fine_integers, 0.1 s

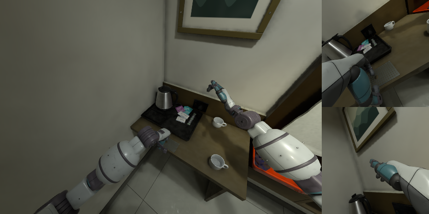R 758 -260 1064, 50 79 -35, 81 -29 51, 0, tips 83 118 99, 33 100 130, 7 105 137. L 572 -4 791, 2 -1 -100, -86 51 -2, 20, tips 24 -30 133, 25 -87 135, 9 -54 93. Base. Head 2 42. Camera 190 3 1470, 74 3 -67, 4 -100 0
75771,-25976,106412,-16883,-16976,-16260,0,8349,11753,9851,3304,10033,12956,677,10528,13706,57168,-439,79143,-15433,27238,-343,1996,2408,-3011,13298,2528,-8658,13491,855,-5436,9349,0,0,0,360,7325

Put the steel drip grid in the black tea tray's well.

74669,-26938,106472,-18208,-17147,-15664,0,8290,11782,9877,3307,10041,12961,679,10527,13701,57100,-449,79145,-15429,27224,-327,1958,2405,-3006,13298,2533,-8641,13471,856,-5441,9354,-19,-8,-3,364,7324
